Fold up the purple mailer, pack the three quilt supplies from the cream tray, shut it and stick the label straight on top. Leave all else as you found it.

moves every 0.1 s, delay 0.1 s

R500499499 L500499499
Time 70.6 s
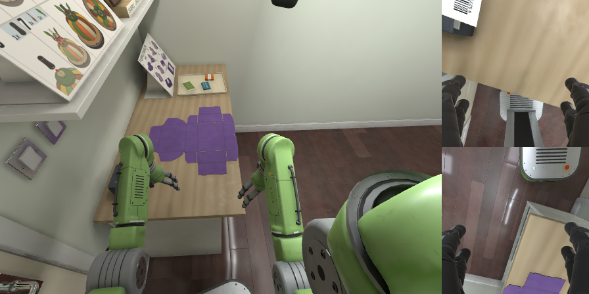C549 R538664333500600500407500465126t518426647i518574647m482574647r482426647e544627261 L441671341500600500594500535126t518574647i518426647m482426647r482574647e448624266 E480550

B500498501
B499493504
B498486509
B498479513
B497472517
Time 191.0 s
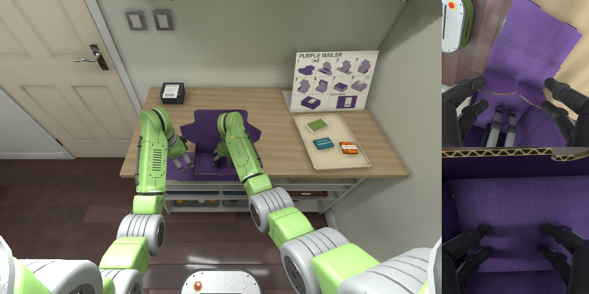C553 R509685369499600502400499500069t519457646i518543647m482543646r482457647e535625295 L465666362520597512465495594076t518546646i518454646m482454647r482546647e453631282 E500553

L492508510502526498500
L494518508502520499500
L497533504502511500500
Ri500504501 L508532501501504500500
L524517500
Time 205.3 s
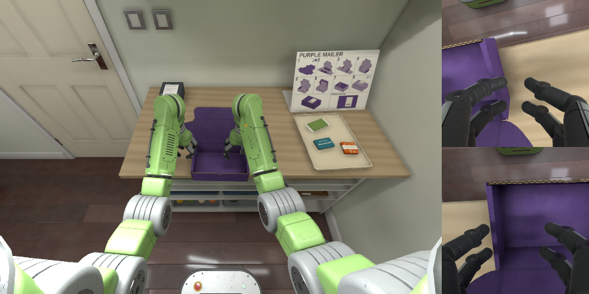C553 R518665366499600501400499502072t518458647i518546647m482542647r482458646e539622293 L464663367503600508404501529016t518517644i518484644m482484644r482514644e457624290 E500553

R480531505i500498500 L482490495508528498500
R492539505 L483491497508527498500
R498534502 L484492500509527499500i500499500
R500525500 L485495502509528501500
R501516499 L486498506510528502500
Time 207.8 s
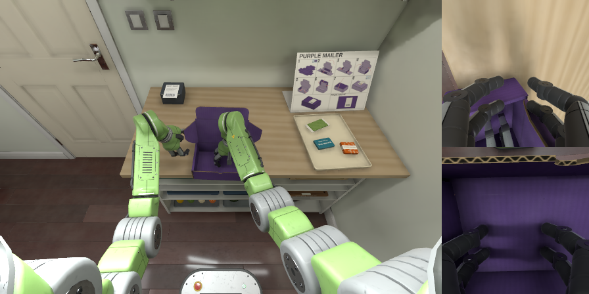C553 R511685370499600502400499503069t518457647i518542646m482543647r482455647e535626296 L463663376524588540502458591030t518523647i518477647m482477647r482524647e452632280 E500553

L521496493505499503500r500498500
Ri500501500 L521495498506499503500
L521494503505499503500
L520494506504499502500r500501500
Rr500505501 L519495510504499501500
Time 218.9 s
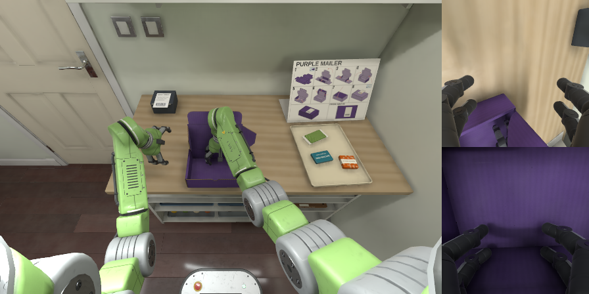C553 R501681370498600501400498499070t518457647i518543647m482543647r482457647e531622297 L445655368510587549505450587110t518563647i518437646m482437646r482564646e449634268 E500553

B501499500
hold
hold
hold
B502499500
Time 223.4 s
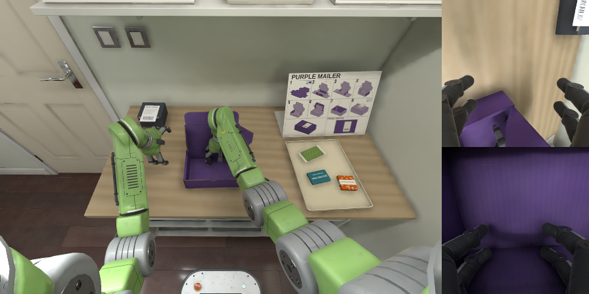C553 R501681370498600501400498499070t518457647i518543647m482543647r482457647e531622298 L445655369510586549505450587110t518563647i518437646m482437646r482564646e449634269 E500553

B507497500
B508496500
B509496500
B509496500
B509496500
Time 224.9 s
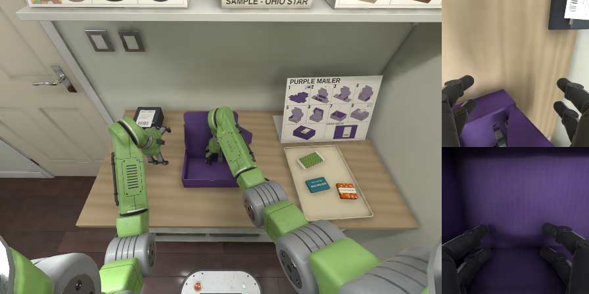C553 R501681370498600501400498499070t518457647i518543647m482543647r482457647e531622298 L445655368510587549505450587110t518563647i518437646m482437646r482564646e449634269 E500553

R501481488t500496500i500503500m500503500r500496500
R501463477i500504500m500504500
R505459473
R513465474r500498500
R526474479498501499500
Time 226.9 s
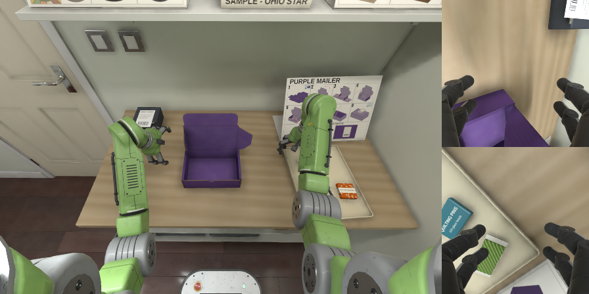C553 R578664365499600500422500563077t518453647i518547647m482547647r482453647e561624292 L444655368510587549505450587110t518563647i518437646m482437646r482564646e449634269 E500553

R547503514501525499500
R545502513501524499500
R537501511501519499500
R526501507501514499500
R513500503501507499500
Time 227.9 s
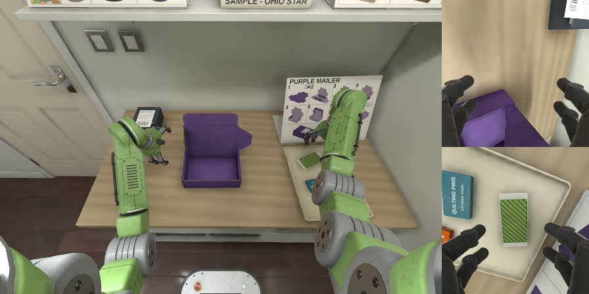C553 R603666373500600500458500591077t518453647i518547647m482547647r482453647e575616302 L444655368510587549505450587110t518563647i518437646m482437646r482564646e449634269 E500553

R500507499
R499521498
R499531497
R499533497
R499529498
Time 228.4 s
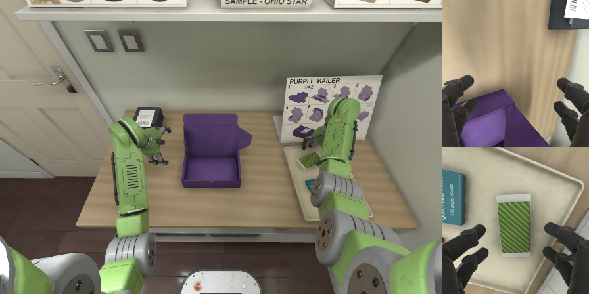C553 R603676373500600499458501591077t518453647i518547647m482547647r482453647e575618302 L444655368510587549505450587110t518563647i518437646m482437646r482564646e449634269 E500553

R499522499
R500513499
hold
R499501498
hold
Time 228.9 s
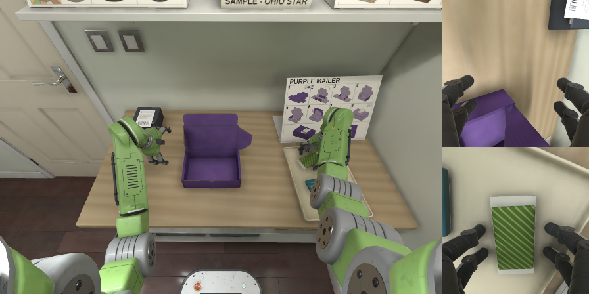C553 R603684373500600500458500591077t518453647i518547647m482547647r482453647e575620301 L444655368510587549505450587110t518563647i518437646m482437646r482564646e449634269 E500553

Rt500505500i500495500m500495500r500505500
hold
Rm500495500
Rt500504500i500495500m500495500r500505500
Rt500504500i500495500m500495500r500505500
Rt500505500i500495500m500495500r500505500
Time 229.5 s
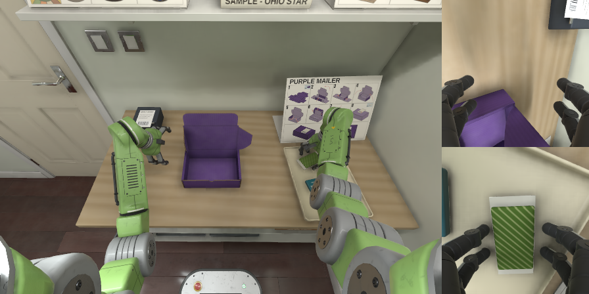C553 R603684373500600500458500591067t518459647i518543647m482542647r482456647e575620301 L444655368510587549505450587110t518563647i518437646m482437646r482564646e449634269 E500553

Rt500505500i500495500m500495500r500505500
Rt500505500i500495500m500495500r500505500
Rt500505500i500495500m500495500r500505500
Rt500505500i500495500m500495500r500505500
Rt500506500i500495500m500495500r500505500
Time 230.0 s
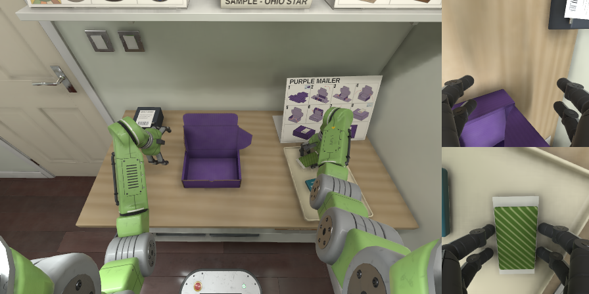C553 R603684373500600500458500591055t518466647i518538647m482537647r482461646e575620301 L444655369510587549505450587110t518563647i518437646m482437646r482564646e449634269 E500553

Rt500501500i500495500m500499500r500505500
Ri500501500r500505500
Ri500501500m500501500r500505500
Rr500501500
Rt500510498i500486498m500487498r500512498
Rt500519494i500473493m500473493r500524493
Rt500525491i500463488m500464488r500533489
Ri500465489
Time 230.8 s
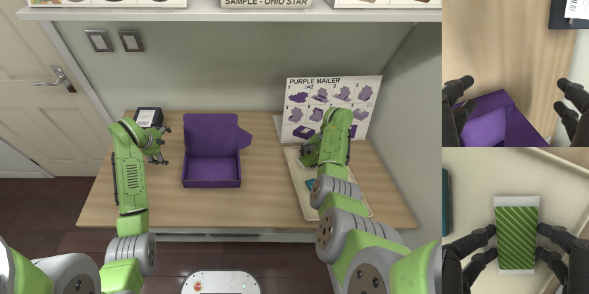C553 R603684373500600500458500591050t518469647i518535646m482534646r482468646e575620301 L444655369510587549505450587110t518563647i518437646m482437646r482564646e449634269 E500553

Rm500466489
hold
hold
hold
hold
R498482497500499500500
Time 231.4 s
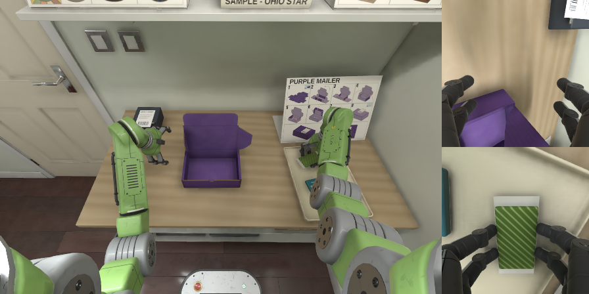C553 R603684373500600500458500591049t518470646i518534646m482533646r482469646e575620301 L444655369510587549505450587110t518563647i518437646m482437646r482564646e449634269 E500553

R495463496500497500500
R487463495500491500500
R477476491499485500500
R471485488499481500500
R469489487500478500500
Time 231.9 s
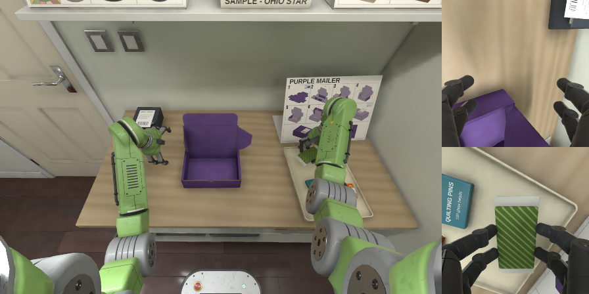C553 R596671370500600500444500583048t518470646i518534646m482533646r482469646e571621299 L444655368510587549505450587110t518563647i518437646m482437646r482564646e448634269 E500553

R468491487500477501500
R467491487499477501500
R467491488499477500500
R467491488499477500500
R468491487499478500500
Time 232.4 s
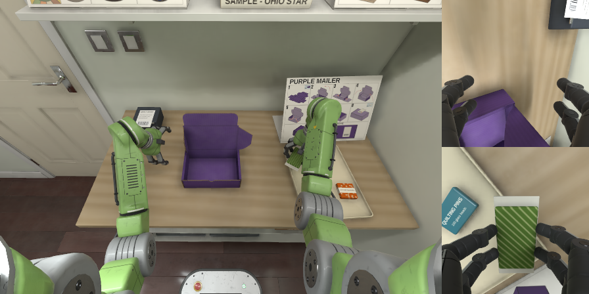C553 R579666364500600501415500552048t518470646i518534646m482533646r482469646e563626292 L444655368510587549505450587110t518563647i518437646m482437646r482564646e449634269 E500553

R468491487499478500500
R468491487500477501500
R467492488500478501500
R466493488499481500500
R463494489499484500500
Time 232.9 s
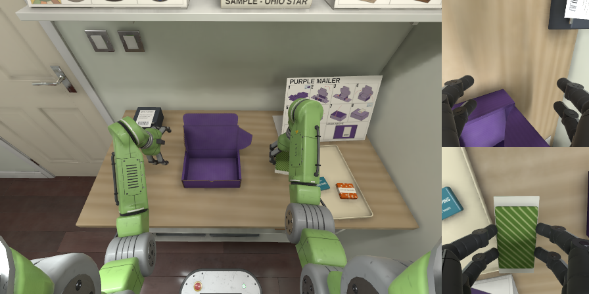C553 R562662358500600500401500513048t518470646i518534646m482533646r482469646e556626285 L444655369510587549505450587110t518563647i518437646m482437646r482564646e449634269 E500553

R457496491499490501500
R451498493
R448500494
R448500496
R449499499
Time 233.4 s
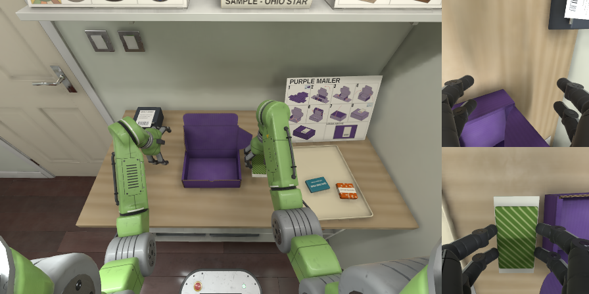C553 R536661354500600499400500501048t518470646i518534646m482533646r482469646e547625282 L445655369510587549505450587110t518563647i518437646m482437646r482564646e449634269 E500553

R449499502
R449500504
R449500505
R449501507
R451503508
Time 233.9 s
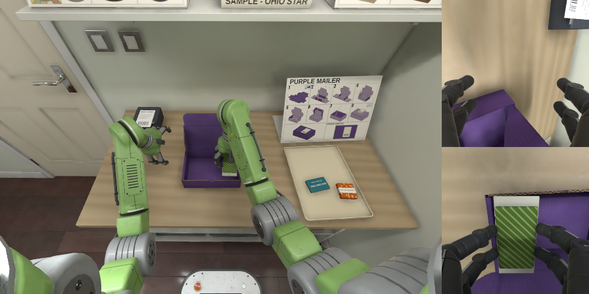C553 R508662356500600499400500501048t518470646i518534646m482533646r482469646e536625288 L445655369510587549505450587110t518563647i518437646m482437646r482564646e449634269 E500553

R462505507501500501500
R474505506
R488503503
R498500501
hold
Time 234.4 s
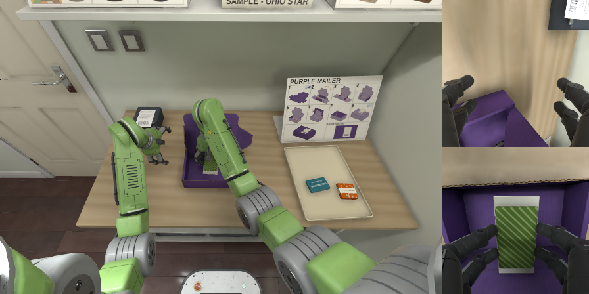C553 R492664359500600499400500501048t518470646i518534646m482533646r482469646e526623293 L445655368510587549505450587110t518563647i518437646m482437646r482564646e449634268 E500553

hold
hold
hold
hold
R501500499
Rt500523493
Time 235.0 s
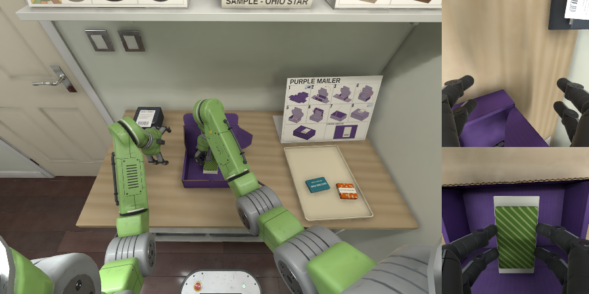C553 R492664359500600500400500501048t518470646i518534646m482533646r482469646e527623293 L445655368510587549505450587110t518563647i518437646m482437646r482564646e449634269 E500553

Re501484499
Re500484499
R500499499
R500508499
R501523499
R501534499
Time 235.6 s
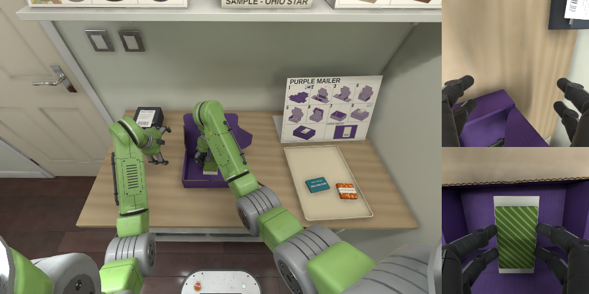C553 R492667359500600499400500501048t518470646i518534646m482533646r482469646e527624293 L445655368510587549505450587110t518563647i518437646m482437646r482564646e449634269 E500553

R501537499
R501533499
R501525499
R501515499t500512497i500482496m500482496r500516496
R501506499t500499500i500499500m500499500r500501500
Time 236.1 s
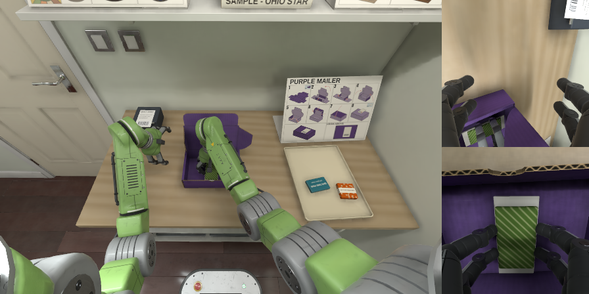C553 R492684359500600499400500501048t518470646i518534646m482533646r482469646e527628291 L445655368510587549505450587110t518563647i518437646m482437646r482564646e449634269 E500553

Ri500501500m500501500r500499500
Rt500499500i500501500m500501500r500499500
Rt500499500i500501500m500501500r500499500
Rt500498500i500502500m500502500r500499500
Rt500491500i500508500m500508500r500492500
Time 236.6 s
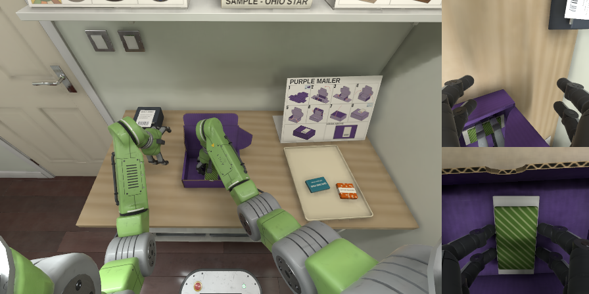C553 R492685360500600500400500501054t518466646i518537646m482536646r482466646e528628291 L445655369510587549505450587110t518563647i518437646m482437646r482564646e449634269 E500553

Rt500491500i500509500m500510500r500490500
Rt500494500i500509500m500510500r500489501
Ri500507500m500507500r500492501
Ri500502500m500502500r500493501
Ri500496500m500497500
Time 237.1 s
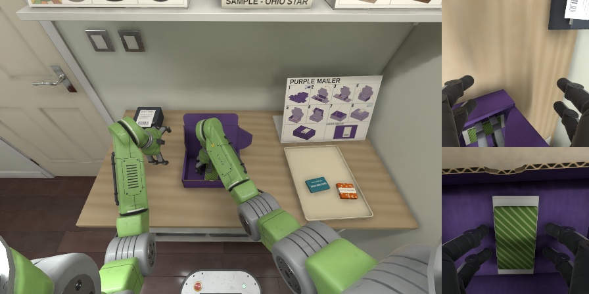C553 R492685360500600500400500501073t518458646i518547646m482547646r482458646e528628291 L445655369510587549505450587110t518563647i518437646m482437646r482564646e449634269 E500553

Rm500495500
hold
Ri500498500r500496500
R502490498t500494500i500505500m500505500r500490500
R502468498t500488500i500511500m500512500r500483499
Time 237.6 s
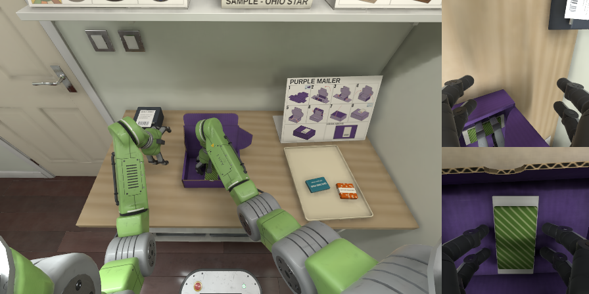C553 R492685359500600500400500501069t518458646i518543646m482543646r482455647e528628291 L445655369510587549505450587110t518563647i518437646m482437646r482564646e449634269 E500553

R504453498t500484500i500515500m500516500r500486499
R508452497r500493500
R520462494m500506500
R535474491
R546485490i500501500r500501500
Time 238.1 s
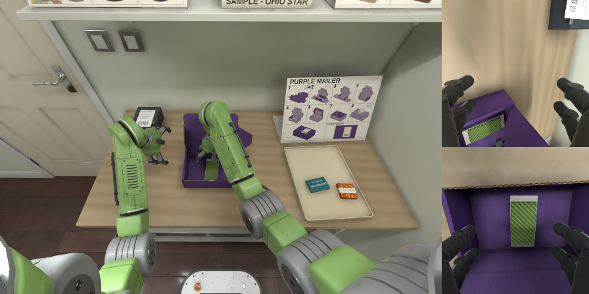C553 R499664358499600501400499501101t518441646i518558646m482559646r482440646e529625291 L445655368510587549505450587110t518563647i518437646m482437646r482564646e449634269 E500553

R551492492
R553496493
R554499494
R554500495
R553500495
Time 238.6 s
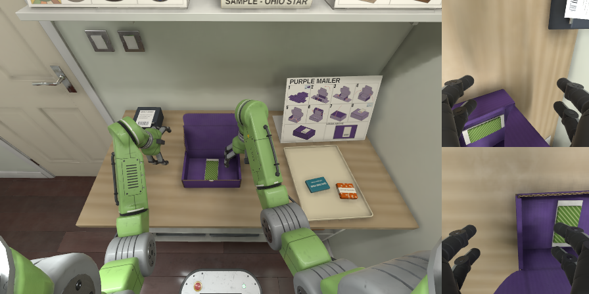C553 R526661354499600500400499501102t518441646i518559646m482559647r482441646e541626285 L444655369510587549505450587110t518563647i518437646m482437646r482564646e449634269 E500553

R553501494500498499500
R553502493500497499500
R552503492500496499500
R552504491500495499500
R552504490500495499500
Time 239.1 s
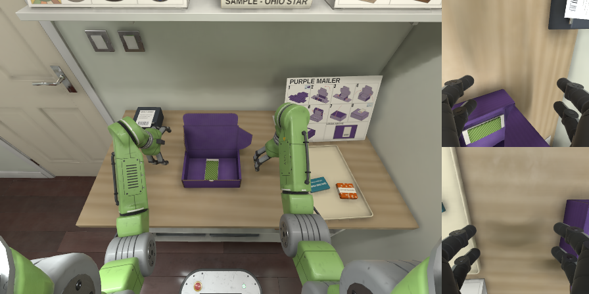C553 R554662351499600500400499496102t518441646i518559646m482559647r482441646e552627279 L444655369510587549505450587110t518563647i518437646m482437646r482564646e449634269 E500553

R552504490499495499500
R551504490499495499500
R551504491500495499500
R552504491500495499500
R551503491500495499500
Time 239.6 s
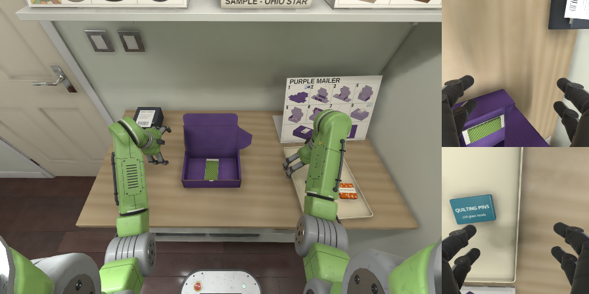C553 R583665347499600499401499486102t518441646i518559646m482559647r482441646e561627277 L444655369510587549505450587110t518563647i518437646m482437646r482564646e449634269 E500553

R545503491501495499500
R535502493501497499500
R521501495500498499500
R508500497
hold
